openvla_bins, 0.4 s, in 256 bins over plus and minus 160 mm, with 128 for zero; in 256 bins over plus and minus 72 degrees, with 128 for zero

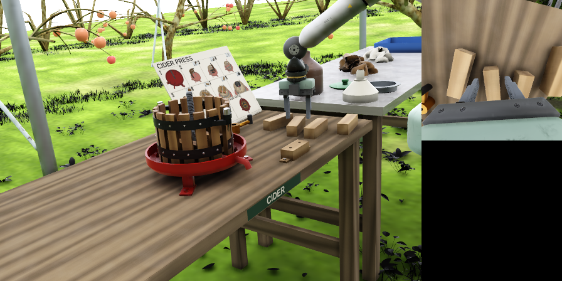R 297 -87 1472, 10 95 30, 91 3 -42, 58. Base. Camera 445, -10 -95 -30

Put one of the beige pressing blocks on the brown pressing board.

129 140 132 128 128 128 135 128 128 128
